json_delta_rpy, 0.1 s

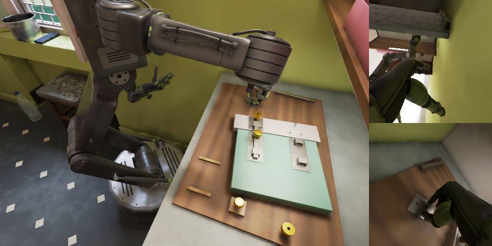R 490 -241 829, -5 -8 -100, 91 -40 -2, 8, tips 15 30 124, 16 62 125, 7 44 72, -10 40 63, -21 39 57. L 228 189 797, 62 28 73, -45 89 3, 96, tips 15 12 123, 21 -106 124, 4 -106 125, -13 -107 122, -28 -104 102. Base. Camera -2 -711 1344, 24 65 -72, 92 -38 -3

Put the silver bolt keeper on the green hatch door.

{"right": {"position": {"x": -0.1, "y": 0.3, "z": 2.3}, "rotation": {"roll": 0.1, "pitch": -0.5, "yaw": 0.0}, "grip": 0.00, "index": {"index_x": 0.2, "index_y": -1.1, "index_z": -0.5}, "middle": {"middle_x": 0.0, "middle_y": 0.0, "middle_z": -0.9}, "ring": {"ring_x": 0.0, "ring_y": 0.0, "ring_z": -1.1}}}
